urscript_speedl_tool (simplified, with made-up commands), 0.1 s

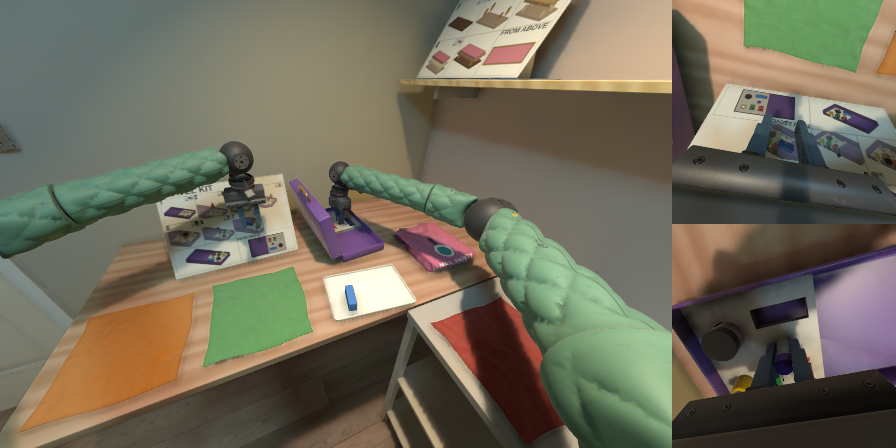R 18 506 814, 0 100 0, 42 0 -91, 19. L -271 389 609, 0 100 0, -95 0 -32, 32. Base. Camera 541, 0 54 84, 100 0 0

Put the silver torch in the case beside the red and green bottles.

right: speedl(in_tool([0.000, 0.000, 0.000, 0.00, 0.00, 0.00]), a=5)
right: rq_move(187)
left: speedl(in_tool([0.000, 0.000, 0.000, 0.00, 0.00, 0.00]), a=5)
left: rq_move(180)
set_base([0.000, 0.000, 0.00])
